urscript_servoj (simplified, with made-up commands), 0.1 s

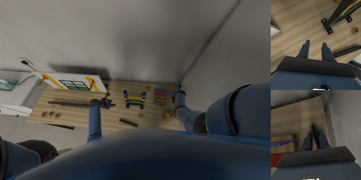R joints 38 19 40 17 -34 146, 495 -496 19, 44 -13 -89, -29 -96 0, 26. L joints 4 -7 94 27 -72 116, 450 145 131, 29 -41 -87, -82 -57 0, 42. Torso joints 842. Base. Camera 95 -11 989, 47 -8 -88, -16 -99 0
right: servoj([0.6690, 0.3291, 0.6958, 0.3034, -0.6014, 2.5534])
right: rq_move(183)
left: servoj([0.0675, -0.1260, 1.6357, 0.4638, -1.2530, 2.0241])
left: rq_move(141)
set_torso([0.842])
set_base([0.000, 0.000, 0.0000])

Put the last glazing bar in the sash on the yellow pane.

right: servoj([0.6686, 0.3326, 0.6841, 0.3055, -0.5935, 2.5494])
left: servoj([0.0687, -0.1270, 1.6368, 0.4644, -1.2533, 2.0229])
set_base([0.000, 0.000, -0.0002])
